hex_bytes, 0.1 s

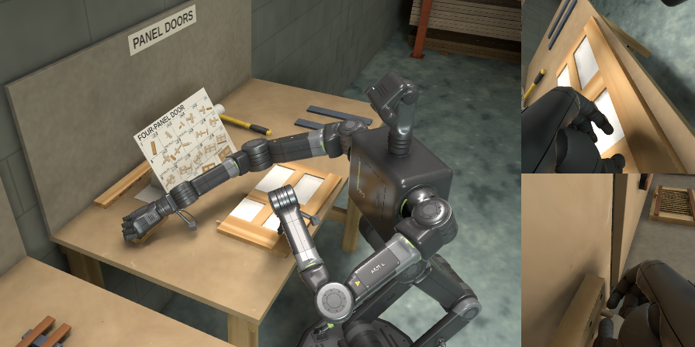R -407 1074 1233, -73 57 37, -45 0 -89, 4, tips 17 33 106, 18 61 108, 7 43 74, -10 40 66, -21 39 60. L 83 1034 1209, -24 96 12, -44 0 -90, 14, tips 15 -26 124, 15 -68 125, 6 -43 74, -10 -40 66, -22 -39 60. Base. Camera 1100, 1 57 82, 100 -1 0

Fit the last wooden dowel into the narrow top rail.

800800800800800800FC5800800800800800800800800800800800800800800800800800800800800800D9F800800800800800800800800800800800800800800800800800800
